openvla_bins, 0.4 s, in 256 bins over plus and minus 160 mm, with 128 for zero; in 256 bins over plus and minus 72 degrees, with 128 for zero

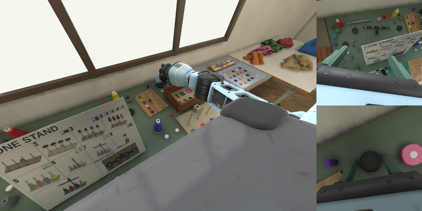R 19 -174 859, -16 20 97, 94 -26 21, 69. L -464 61 133, -4 17 98, 100 -6 5, 110. Base. Head -30 50. Camera 1367, 0 -64 -77

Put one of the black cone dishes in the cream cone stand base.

128 129 130 128 128 128 111 128 128 128 128 128 128 255 128 128 128 128 128
